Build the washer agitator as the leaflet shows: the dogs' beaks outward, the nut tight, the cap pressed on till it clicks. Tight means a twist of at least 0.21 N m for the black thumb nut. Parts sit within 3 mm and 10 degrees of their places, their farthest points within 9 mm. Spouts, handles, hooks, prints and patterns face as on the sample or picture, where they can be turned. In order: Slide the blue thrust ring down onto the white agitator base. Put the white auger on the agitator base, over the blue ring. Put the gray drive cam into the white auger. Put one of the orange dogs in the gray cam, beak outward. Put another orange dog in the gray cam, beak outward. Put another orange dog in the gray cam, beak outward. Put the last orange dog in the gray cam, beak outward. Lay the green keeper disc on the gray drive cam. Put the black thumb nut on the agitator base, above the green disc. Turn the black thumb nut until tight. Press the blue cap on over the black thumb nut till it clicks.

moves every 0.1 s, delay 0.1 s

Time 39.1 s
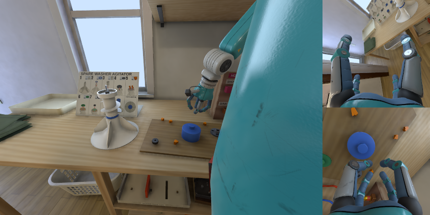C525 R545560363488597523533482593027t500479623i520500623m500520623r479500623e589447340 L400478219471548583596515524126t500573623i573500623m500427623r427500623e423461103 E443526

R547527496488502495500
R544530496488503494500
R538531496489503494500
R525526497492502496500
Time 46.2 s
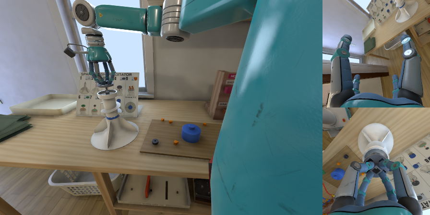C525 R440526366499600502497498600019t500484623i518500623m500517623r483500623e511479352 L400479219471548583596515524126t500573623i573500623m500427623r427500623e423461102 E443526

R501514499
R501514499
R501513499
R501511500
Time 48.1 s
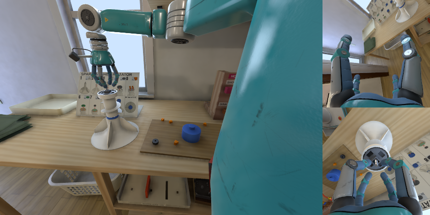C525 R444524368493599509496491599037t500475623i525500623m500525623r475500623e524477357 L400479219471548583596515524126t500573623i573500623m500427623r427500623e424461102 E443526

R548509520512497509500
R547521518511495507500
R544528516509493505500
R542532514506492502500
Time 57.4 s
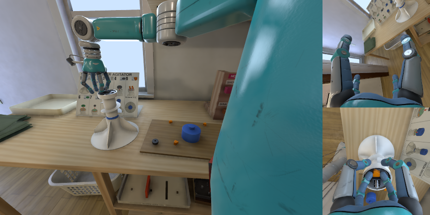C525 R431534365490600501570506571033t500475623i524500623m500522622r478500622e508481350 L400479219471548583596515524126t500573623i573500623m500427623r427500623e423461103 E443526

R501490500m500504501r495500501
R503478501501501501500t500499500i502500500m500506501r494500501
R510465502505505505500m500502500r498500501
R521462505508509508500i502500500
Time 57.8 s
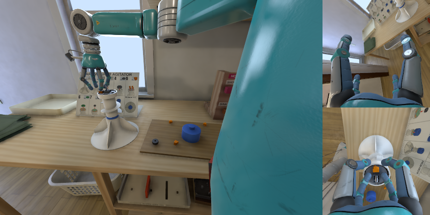C525 R433526365488599504572506569039t500474623i525500623m500527623r473500623e512478352 L400479219471548583596515524126t500573623i573500623m500427623r427500623e424461102 E443526

R536472509509511510500r501500500
R547489512508512510500
R551504514507512509500
R550514513506513508500
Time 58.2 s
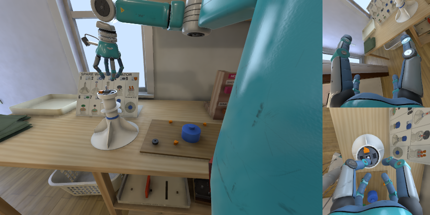C525 R450521370476595519582509557039t500474623i526500623m500527623r474500623e536474360 L400479219471548583596515524126t500573623i573500623m500427623r427500623e423461102 E443526

R548521511504513507500
R547524510502514505500
R546527510501514503500
R544529510500514502500
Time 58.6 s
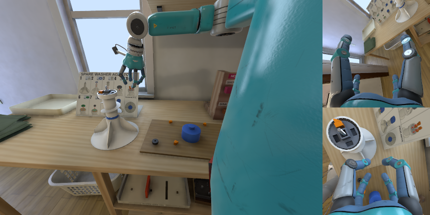C525 R471531375473592528591514540039t500474623i526500623m500527623r474500623e557473359 L400479219471548583596515524126t500573623i573500623m500427623r427500623e423461102 E443526

R543530510498515501500
R543532509495515500500
R542533508493514498500
R541534508492513497500
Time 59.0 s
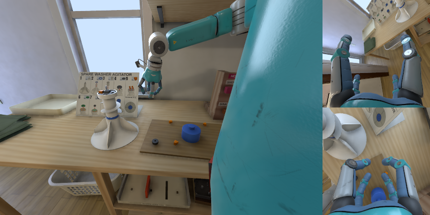C525 R489545379480594528597516518039t500474623i526500623m500527623r474500623e568473357 L400479219471548583596515524126t500573623i573500623m500427623r427500623e423461103 E443526

R539535508491513495500
R538536507490512494500
R536538506488511494500
R533541506487511493500
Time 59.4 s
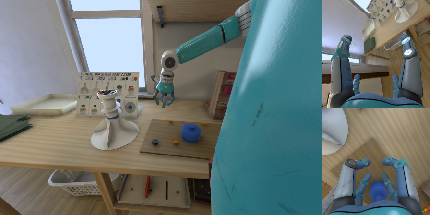C525 R506562382491598516600509498039t500474623i526500623m500527623r474500623e572476356 L400479219471548583596515524126t500573623i573500623m500427623r427500623e423461103 E443526

R526543505487510493500e490521503
R520541503487508493500
R511531501490505495500
R505520500494503496500
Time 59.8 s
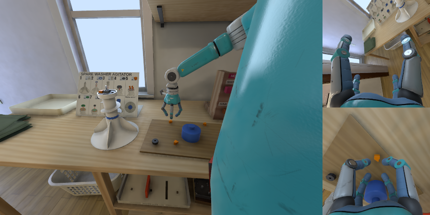C525 R515578383501600498599498485039t500474623i526500623m500527623r474500623e567485357 L400479219471548583596515524126t500573623i573500623m500427623r427500623e423461102 E443526

R502509500
hold
R500499499500500500500
hold
R500500499
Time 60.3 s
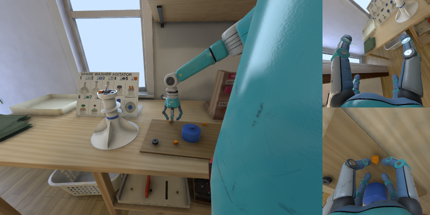C525 R515581383503600496599496484039t500474623i526500623m500527623r474500623e566487357 L400479219471548583596515524126t500573623i573500623m500427623r427500623e423461103 E443526

R500505498500501500500
R500510497
R500511498
R500509500
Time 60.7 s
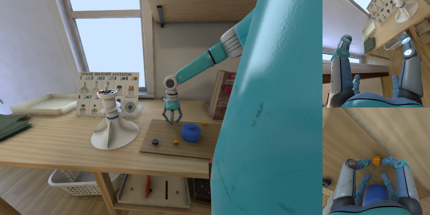C525 R515585383503600496598496483039t500474623i526500623m500527623r474500623e565490357 L400479219471548583596515524126t500573623i573500623m500427623r427500623e423461103 E443526

hold
hold
Rt500502500i498500500m500499500r502500500
Rt500505500i495500500m500495500r505500500
Rt500505500r505500500
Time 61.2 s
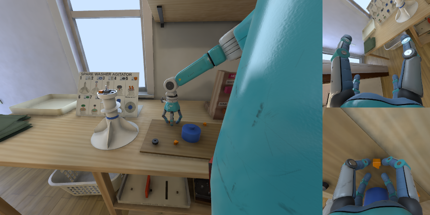C525 R515586383503600496599496483038t500475623i525500623m500526623r474500623e564491357 L400479219471548583596515524126t500573623i573500623m500427623r427500623e423461103 E443526

Rt500505500i495500500m500495500r505500500
Ri496500500m500495500r504500500
Rt500504498i494500498m500494498r506500498
Rt500511495i485500493m500486493r515500493
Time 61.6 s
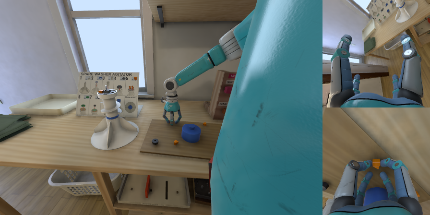C525 R515586383503600496599496483027t500480623i521500623m500520623r480500623e564491357 L400479219471548583596515524126t500573623i573500623m500427623r427500623e423461103 E443526

Rt500515493i479500489m500481490r520500489
Rt500513494i482500491m500486493r515500492
R501495500t500510495i484500492m500494497r506500497
R501490500t500507497i487500494m500500501r499500501
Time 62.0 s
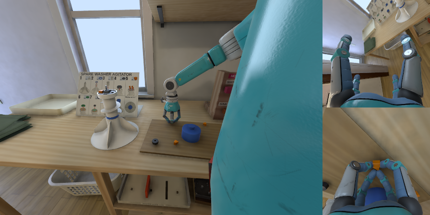C525 R515586383503600496599496483010t500484622i518500622m500507617r494500616e565490357 L400479219471548583596515524126t500573623i573500623m500427623r427500623e423461103 E443526

R500486500t500505498i491500496m500503502r496500502
R499486499t500503498i493500497m500505503r494500503
R500490500t500502499i496500498m500507503r493500503
Rt500502499i497500499m500506503r494500503
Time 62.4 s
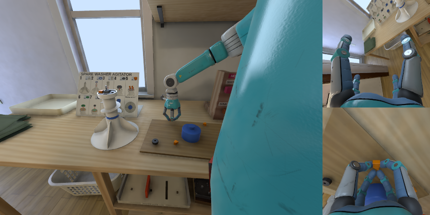C525 R515581383503600496599496483015t500482622i518500622m500511619r490500619e566487357 L400479219471548583596515524126t500573623i573500623m500427623r427500623e423461103 E443526

Rt500503498i496500498m500503501r497500501
Rt500506498i492500497m500498499r502500499
R500498499t500507497i490500496m500495497r505500498
R496494498502502502500t500509496i486500494m500492496r508500496
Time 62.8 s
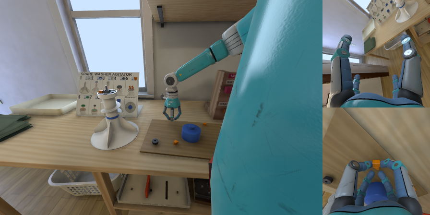C525 R515581383503600496599496483018t500482622i519500622m500514620r487500620e566487357 L400479219471548583596515524126t500573623i573500623m500427623r427500623e423461103 E443526

R490488496504503504500i487500494m500494497
R482481492508504507500t500507497i489500495m500498499r502500499
R474474487511506510500t500506497i491500496m500502501r498500501
R469469484511507512500t500505498i492500497m500504502r497500502
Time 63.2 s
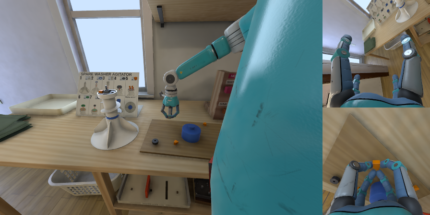C525 R509575380496600504597505478013t500483622i518500622m500509618r492500618e569482356 L400479219471548583596515524126t500573623i573500623m500427623r427500623e423461102 E443526

R467466482510508512500t500504498i493500497m500504502r496500502
R465463482509509510500i494500498
R466463482506509508500m500502501
R466463482503509507500i493500497
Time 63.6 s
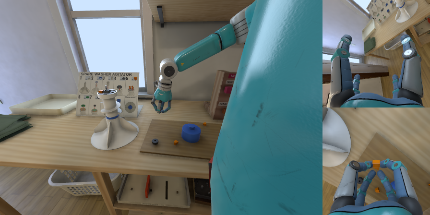C525 R494561373482596520592524469017t500482622i519500622m500512620r489500619e568478357 L400479219471548583596515524126t500573623i573500623m500427623r427500623e423461103 E443526

R466462483500509505500t500505498i492500497m500499500r501500500
R465462484496509502500i491500496m500498499
R463463484493509501500r502500499
R461466485490509499500i492500496m500500499r501500499
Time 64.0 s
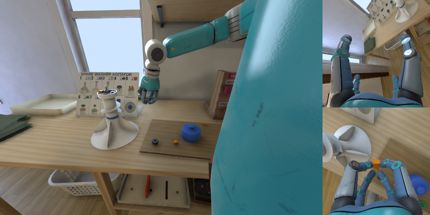C525 R479545366479596520586528457016t500482622i518500622m500512619r489500620e559478359 L400479219471548583596515524126t500573623i573500623m500427623r427500623e423461103 E443526

R460467486487508498500i493500497m500501500r499500500
R459470487485507497500
R459474489484507497500t500506497i491500496m500499500r501500500
R458478492484507496500t500507497i490500495m500498499r503500499
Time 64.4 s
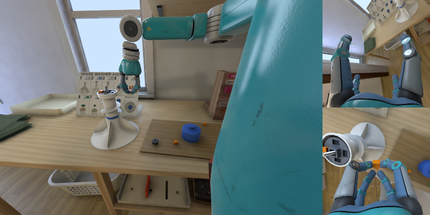C525 R462532360484599504580515443017t500482622i518500622m500512619r489500619e540480360 L400479219471548583596515524126t500573623i573500623m500427623r427500623e423461103 E443526

R458482494484507496500m500497499
R461490495485506496500
R467497497487505497500i491500496m500499500r500500499
R479506499491503498500t500506498i492500497m500501501r499500501
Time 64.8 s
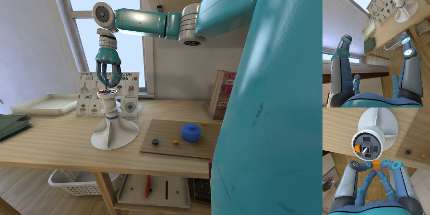C525 R444526357489598482575496434014t500482622i518500622m500510618r491500618e520481356 L400479219471548583596515524126t500573623i573500623m500427623r427500623e424461102 E443526

R493512500t500505498m500502501r498500501
R500511500i493499497m500502501r498500501
Rt500504498i494499498m500504501r496500501
R501500500t500503499i496499499m500504502r496500502
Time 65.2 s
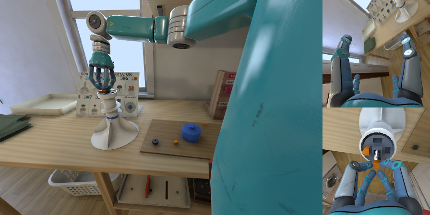C525 R440530357490597477574492433016t500482622i518500622m500511619r490500619e517483354 L400479219471548583596515524126t500573623i573500623m500427623r427500623e423461102 E443526

hold
Rt500504498i494499497m500501500r499500500
Ri494499497
Rt500503499i495499498m500501500r499500500
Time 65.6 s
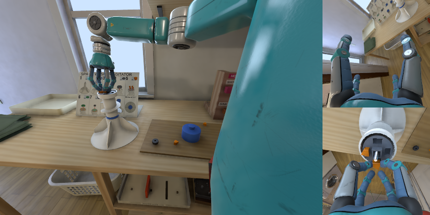C525 R441530357490597477574492433019t500482623i519500623m500514620r487500620e517483354 L400479219471548583596515524126t500573623i573500623m500427623r427500623e423461102 E443526

R501498500t500504498i493499497m500499500r501500500
Rt500508497i488499495m500494498r506500498
Rt500509496i487499494m500493497r507500497
hold
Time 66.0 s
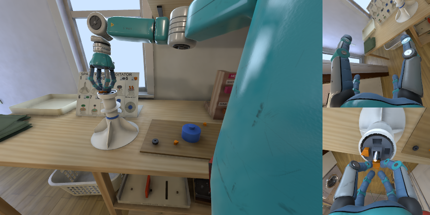C525 R441530357490597477574492433016t500483622i518500622m500512619r489500619e517483354 L400479219471548583596515524126t500573623i573500623m500427623r427500623e423461102 E443526

Rt500506497i490499496m500499500r501500500
R500499500500501500500t500503499i494499499m500505503r495500503
R500502500500503499500t500502499i496499499m500507503r493500503
R500504499500503499500t500501500i497499499m500507503r493500503
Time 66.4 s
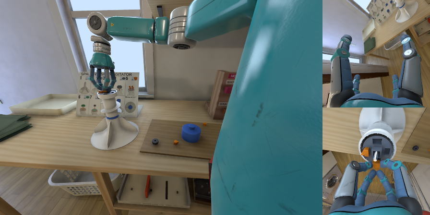C525 R441530357490597477573492432015t500483623i519500623m500511620r490500620e517484354 L400479219471548583596515524126t500573623i573500623m500427623r427500623e423461103 E443526

R500504499i497499499m500505502r495500502
R500503500500501500500t500501500i498499499m500504502r496500502
R501501501i498499499m500503501
R502500500502500499500i499499499
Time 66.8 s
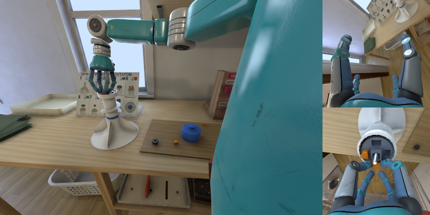C525 R440532357490597477571491430022t500481623i519500623m500517622r484500622e517484354 L400479219471548583596515524126t500573623i573500623m500427623r427500623e423461103 E443526

R501501499507500496500
R499502497512500494500m500501500r499500500
R498503495513500493500
R499502496511500494500i497500500
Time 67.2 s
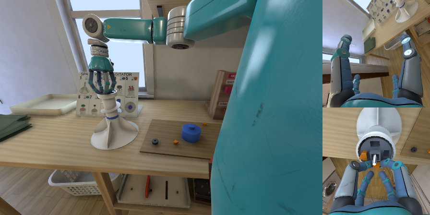C525 R440534357496599489570495429024t500481623i520500623m500519623r483500623e514483353 L400479219471548583596515524126t500573623i573500623m500427623r427500623e423461103 E443526

R500501498t500502499i496499499m500498499r501500499
R500500499t500503499i494499498m500497499r503500499
Ri495499498r502500499
Ri495500498m500498499r502500499
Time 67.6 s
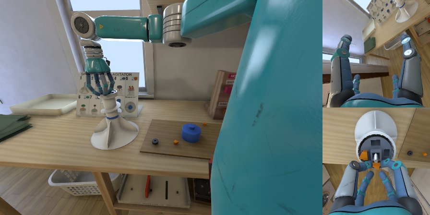C525 R440534357500600496570497429022t500482623i520500623m500517622r484500622e512482353 L400479219471548583596515524126t500573623i573500623m500427623r427500623e423461103 E443526

hold
Rt500502499i496500499
Rm500501501r499500501
Rt500501499i497500499
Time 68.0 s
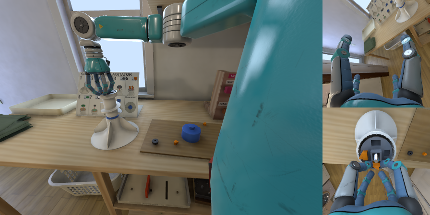C525 R440534357500600496570497429021t500482623i519500623m500516621r485500621e512482353 L400479219471548583596515524126t500573623i573500623m500427623r427500623e423461103 E443526

Rt500501500i499500500m500501500r499500500
Rt500499500i501500500
Rt500498500i502500500m500502499r498500499
Rt500496500i504500500m500503500r497500500
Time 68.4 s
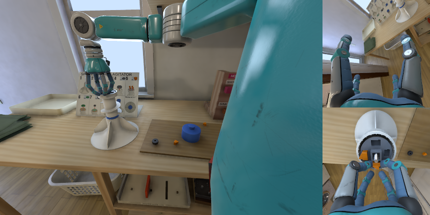C525 R440534356500600496570497429022t500481623i520500623m500517621r484500621e512482353 L400479219471548583596515524126t500573623i573500623m500427623r427500623e423461103 E443526

Rt500496500i504500500m500504500r496500500
Rt500496500i504500500m500502500
Rt500496500i504500500
R501498500t500497501i504500500
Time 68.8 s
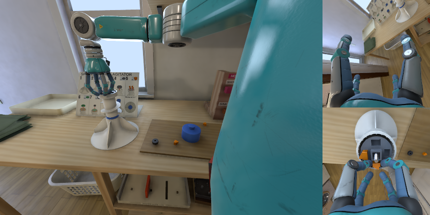C525 R440534356500600496570497429029t500478622i523500623m500520621r480500621e512482353 L400479219471548583596515524126t500573623i573500623m500427623r427500623e423461103 E443526

R501491500t500497501
R502481500501499500500t500495501i503500501m500503501r497500501
R511471500505495502500t500497500i500500501m500504501r496500501
R523468500509491504500t500499500m500505502r495500502
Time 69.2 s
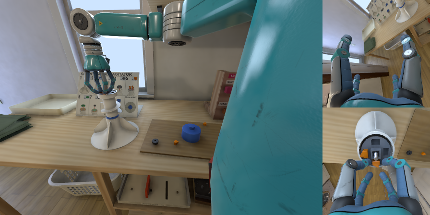C525 R441529356500600497571498430034t500473623i527500623m500521622r479500622e515479354 L400479219471548583596515524126t500573623i573500623m500427623r427500623e424461102 E443526

R537480504512489506500i499500500r496500501
R547497508513488506500t500501500m500503501
R551510511512487504500
R549517512511486503500
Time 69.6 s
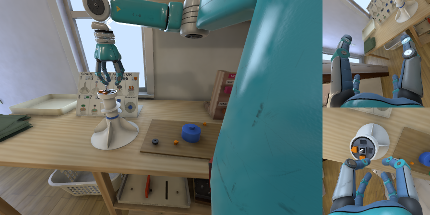C525 R457524359491599514581516444038t500474623i526500623m500525623r475500623e537475360 L400479219471548583596515524126t500573623i573500623m500427623r427500623e423461103 E443526

R547522513511485502500e554492501
R546524514511485502500
R545525515510485501500
R544527515508484499500
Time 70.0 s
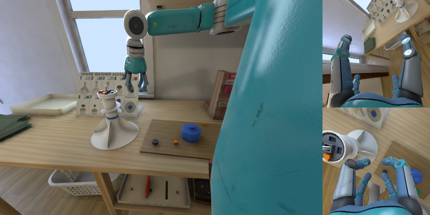C525 R477534365483595527590526466039t500474623i526500623m500526623r474500623e559471359 L400479219471548583596515524126t500573623i573500623m500427623r427500623e423461103 E443526

R543527515507483498500
R544528515506483497500
R544528514505483496500
R545528514504483496500
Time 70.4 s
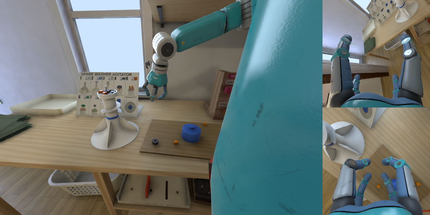C525 R496547372479592532597525492039t500474623i526500623m500526623r474500623e574467354 L400479219471548583596515524126t500573623i573500623m500427623r427500623e423461103 E443526

R545527513502483495500
R544527512501484494500
R544527511499484493500
R546526510497484492500
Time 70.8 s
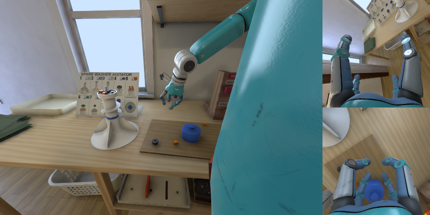C525 R515559377478593529597517517039t500474623i526500623m500526623r474500623e582463350 L400479219471548583596515524126t500573623i573500623m500427623r427500623e423461103 E443526

R547525509496484492500
R547524507495484492500
R547524505493485492500
R548522503492485491500
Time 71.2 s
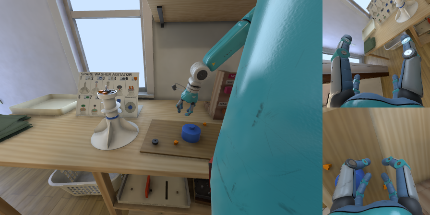C525 R535570381483597518592508538039t500474623i526500623m500526623r474500623e584463349 L400479219471548583596515524126t500573623i573500623m500427623r427500623e423461103 E443526

R547521501491486491500
R544518499491487493500
R533514497493490495500
R522509497495493496500
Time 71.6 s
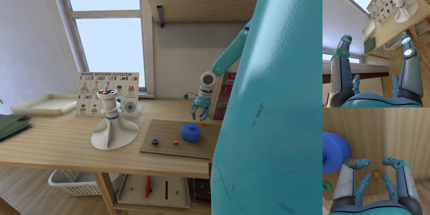C525 R554579381492600504584504554039t500474623i526500623m500526623r474500623e585466349 L400479219471548583596515524126t500573623i573500623m500427623r427500623e423461103 E443526

R510504498498496498500
hold
hold
hold
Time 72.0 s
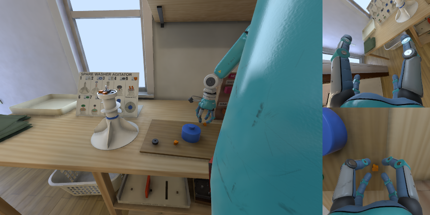C525 R558581380495600501581504558039t500474623i526500623m500526623r474500623e585467349 L400479219471548583596515524126t500573623i573500623m500427623r427500623e423461103 E443526

hold
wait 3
R500505499
R499511498499499500500
R500513498
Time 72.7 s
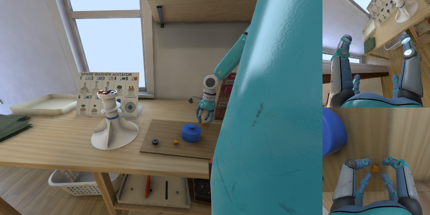C525 R558583380495600501581504559039t500474623i526500623m500526623r474500623e584469350 L400479219471548583596515524126t500573623i573500623m500427623r427500623e423461103 E443526

R500510499500500500500
R501505499
hold
hold
